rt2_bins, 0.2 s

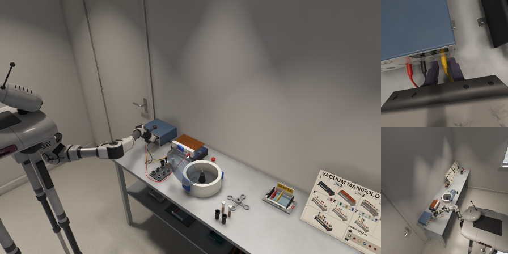R 916 -115 39, 58 -1 -82, 1 -100 1, 29. Base. Camera -134 -1388 1177, 64 56 -52, 65 -76 -1

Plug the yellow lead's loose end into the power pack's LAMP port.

0 117 129 144 128 128 128 172 128 128 128
